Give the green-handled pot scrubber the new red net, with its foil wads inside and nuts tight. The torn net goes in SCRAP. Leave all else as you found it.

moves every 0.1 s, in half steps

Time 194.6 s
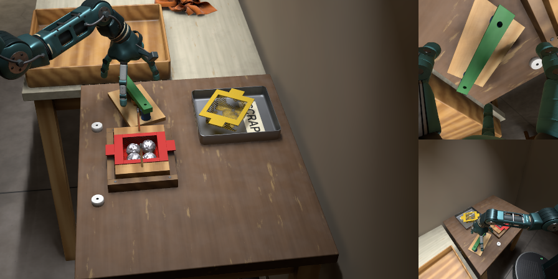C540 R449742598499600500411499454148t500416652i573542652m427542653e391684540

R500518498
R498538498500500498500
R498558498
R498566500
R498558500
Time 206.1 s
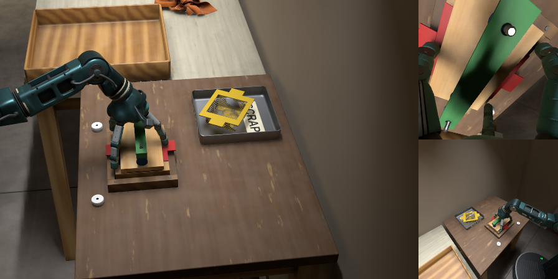C540 R456749544500600500401500486148t500415652i572542653m427542653e381700510

Rt500501500
R504500500i501500500
hold
R502490500
R500480500
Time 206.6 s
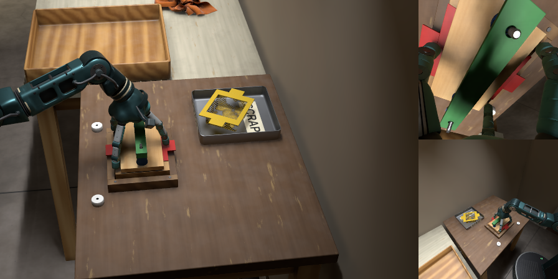C540 R457749544500600500401500486148t500416652i573542652m427542653e381700510

R502470500
R500464500
R500472500
R500488500
hold
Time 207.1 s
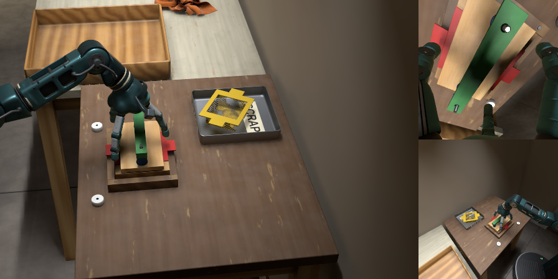C540 R457742544500600500401500486148t500416652i573542653m427542653e382699511

hold
R500492500t500503500i498499500m501499500
R500484500t500508500i494496500m506496500
R500478500t500513500i490494500m510494500
R500480500t500511500i490494499m509495499
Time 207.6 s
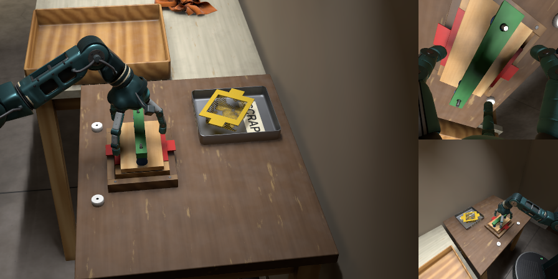C540 R457739544500600500401500486132t500427652i565537653m435537653e383699511

R500480500t500508500i491495499m509495499
R500480500t500505500i490494500m509495500
R496480492500502500500t500504500i489494500m510494500
R491482482500504502500t500505500i489494500m511494500
R491482479500506502500t500507500i489494500m510494500
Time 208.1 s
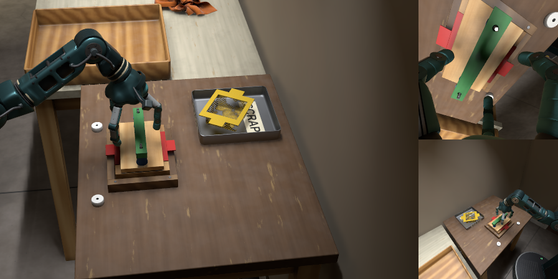C540 R456734541500600500401500488103t500436652i549528652m450529652e383699511

R491480479500506500500t500508500i489494500m510494500
R489480479500506500500t500508500i489494500m510494500
R489482477500508500500t500509500i490494500m510494500
R486490471500510500500t500509500i490494500m510494500
R484498465500510500500t500509500i490494500m510494500
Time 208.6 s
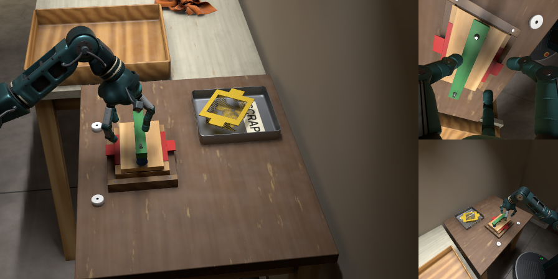C540 R453730535500600501400500495071t500449653i534520652m465520653e381700509

R480502461498510500500t500511500i490494500m510494500
R482502461498510500500t500512500i496498500m505497500
R482502461500512500500t500512500i496498500m504497500
R482504463500512502500t500512500m503498500
R482508463500510502500t500502499i495497499m505497499
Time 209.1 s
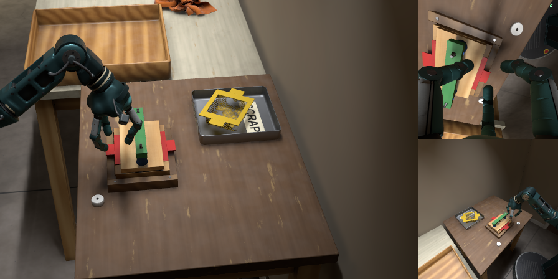C540 R448731525500600500400500505046t500467653i526515652m473515653e376702505

R482510463500510500500t500506498i489493496m512493496
R482512463500510500500t500501500i499500500m501500500
R482514463498508500500t500507499i495497498m505497498
R484514463498508500500t500499501i506503502m495503502
R484514465500508500500t500501501
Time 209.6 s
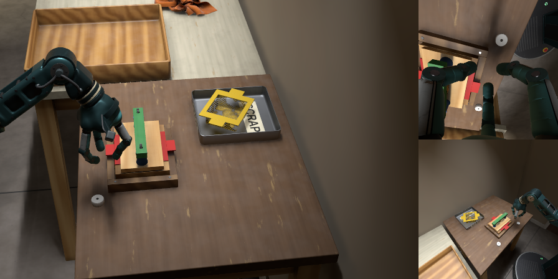C540 R443734515500600500401500512037t500470652i522513651m478513651e369704501

R486520473500506500500
R489526479
R491530482500502500500
R491532482
R491532484
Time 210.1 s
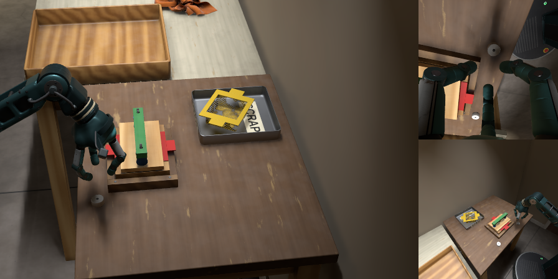C540 R441741510500600501401500515041t500471653i525515652m475514652e363705498

R493530484
R495524486500502500500
R495518490
R496514494
R496514494
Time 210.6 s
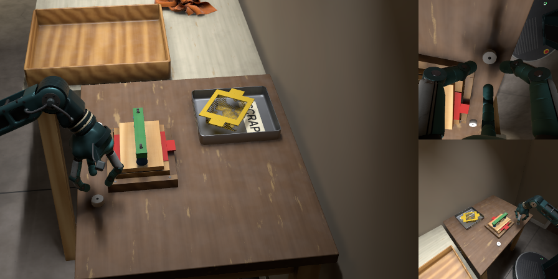C540 R439747507500600501401500516041t500471653i525515652m475514652e359705497

R498516494
R498514494
R498508496
hold
hold
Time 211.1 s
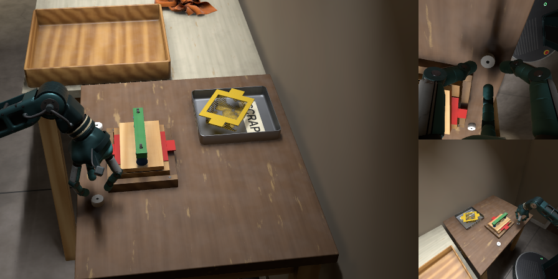C540 R439749506500600501401500516041t500471653i525515652m475514652e358705497

R502522500
R502542498498500500500
R502550498
R502542500
R500530500
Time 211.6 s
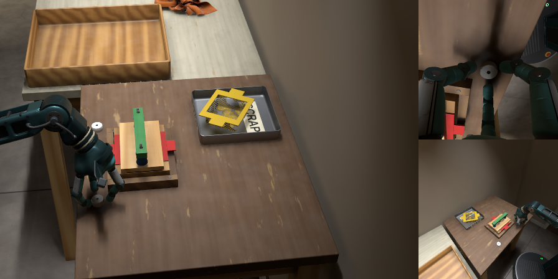C540 R439758506499600500401499516041t500471653i525515652m475514652e358705497

R500520500
R500510500
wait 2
Rt500503500i498499500m502499500
Rt500505500i496498500m504498500
Rt500505500
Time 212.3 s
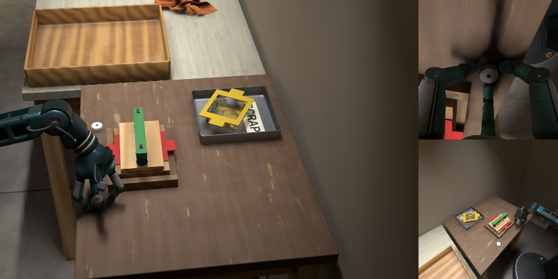C540 R439760506500600500401500516037t500474653i524514652m477514652e357705497

Rt500505500i496498500m504498500
Rt500505500i496498500m504498500
Rt500505500i496498500m504498500
Rt500505500i496498500m504498500
Rt500502499i497499499m503498499
Rt500506497i492495496m508495496
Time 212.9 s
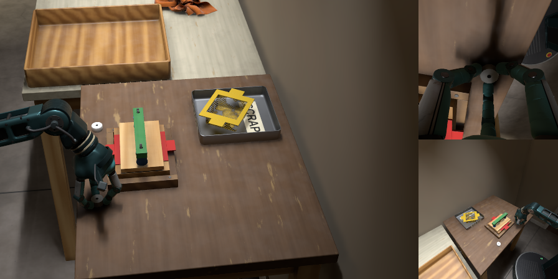C540 R439760506500600500401500516027t500480653i520511653m481511653e357705497

Rt500510495i487493493m513493493
Rt500511495i486492493m514492493
R500490500
R500478500
R500464500
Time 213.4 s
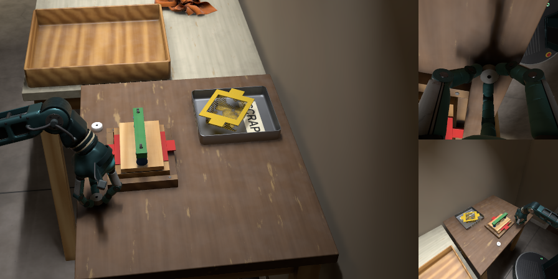C540 R439758506500600500401500516025t500481652i519511652m482510652e357705497

R500452500
R502428502
R508406506500496500500
R525394521500490500500
R546396539500482500500
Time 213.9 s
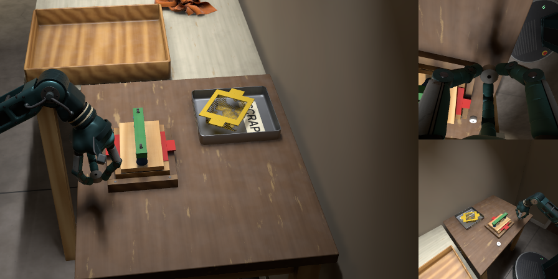C540 R441739508500600500401500513025t500481652i519511652m482510652e363705498

R565412556500474500500
R578430566500470502500
R578454566500476502500
R570474560500484500500
R553490547
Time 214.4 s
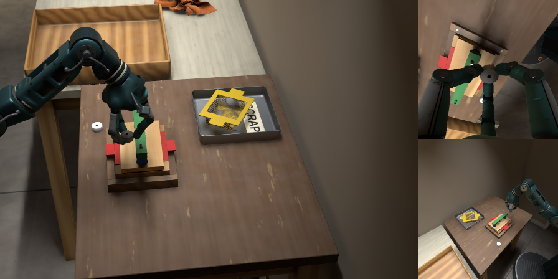C540 R459723523500600499400500492025t500481652i519511652m482510652e387698506

R536498532
R519502515
R506502506
hold
hold
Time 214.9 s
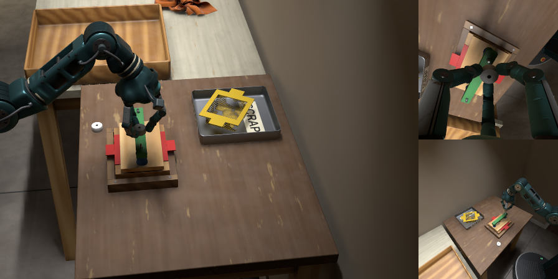C540 R464723527500600499400500492025t500481652i519511652m482510652e391696508

R500514498
R502528498502500500500
R502536498
R502534500
R500528500
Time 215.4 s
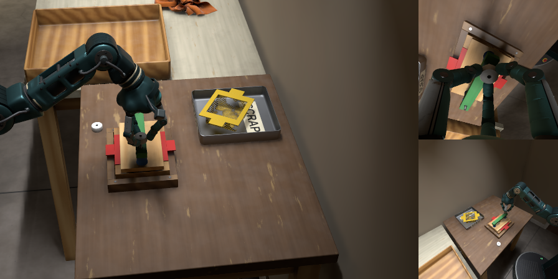C540 R465729527500600500400500492025t500481652i519511652m482510652e389697507

R498520500
R500514500
R500512500
R500512500
R500512500
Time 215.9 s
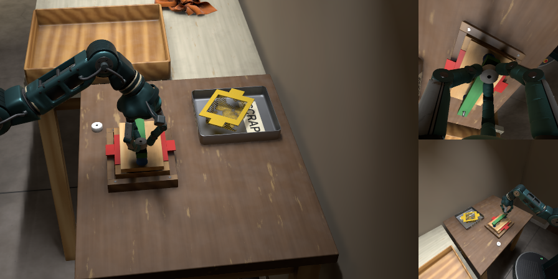C540 R465734527500600500400500492025t500481652i519511652m482510652e388698507

hold
hold
hold
R500502500500528500500
R500502498500558500500
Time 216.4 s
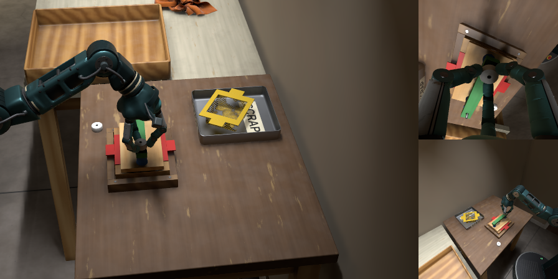C540 R465734527500600500400500504025t500481652i519511652m482510652e388698507

R500502500500578500500
R498502500500588500500
R498502500500594500500m514493493
R498502500500596502500m514494493
R498502500500596502500
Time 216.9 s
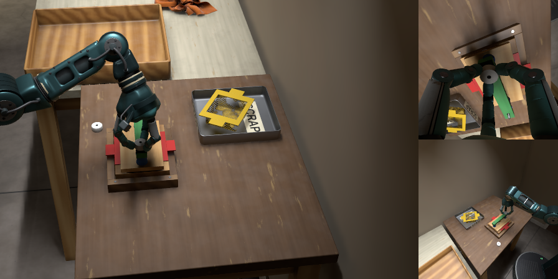C540 R464734527500600501433500574025t500481652i519511652m482510652e393694513

R498502500498592502500m514494494
R498502500498574500500m514494494
R498502500500552500500i487493494m514494494
R498502500500526500500m514493494
Rm514493493
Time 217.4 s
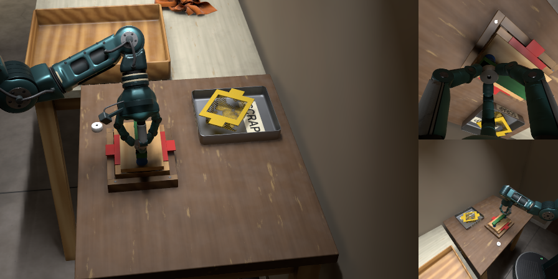C540 R464734527501600500476500597025t500481652i519511652m482511652e400689517

Rm514493493
Rm514493493
Rt500507497i490495495m511495495
Rt500502499i496498499m504498499
Rt500499500i501500500m499500500
Rt500499500i501501500
Rt500498500i502501500m499501500
Rt500498500i502501500m498501500
R500500502t500497500i502501500
Rt500498500i501500500
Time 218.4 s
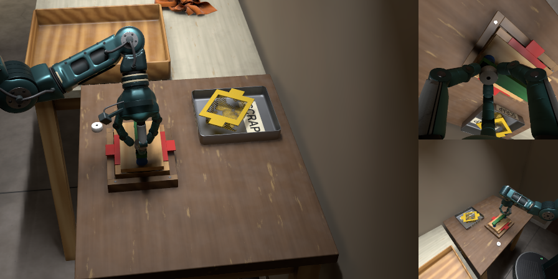C540 R464734527500600500475500597032t500477652i521512652m478512653e400689517

Rt500498500
hold
Rt500499500i501500500
R500496500t500499500
R500492500
R500482502
R502476504
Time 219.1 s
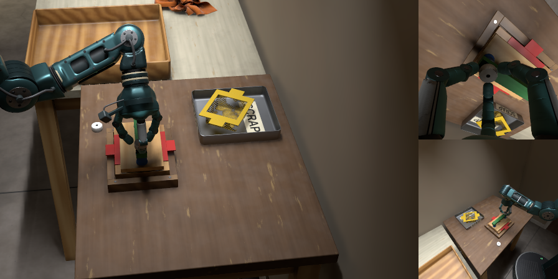C540 R464733527501600500475500597034t500474652i522513652m478513653e401689517

R502482504
hold
hold
R500496498t500503500i498499500m503498500
R500494498500494500500t500508500i494496500m508496500
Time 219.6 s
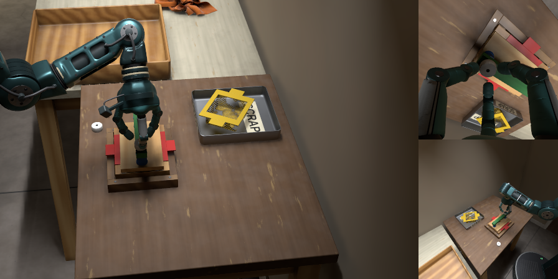C540 R464730527501600500475500597032t500476652i521512652m479512653e401688518

R500494500500462500500t500512500i490495500m511494500
R498498500500424500500t500511500i490494500m509495500
R498500500500404500500t500505500i496498500
R500500498500400500500t500503500i496498500
R500500498500400500500t500503498i497498498m505497497
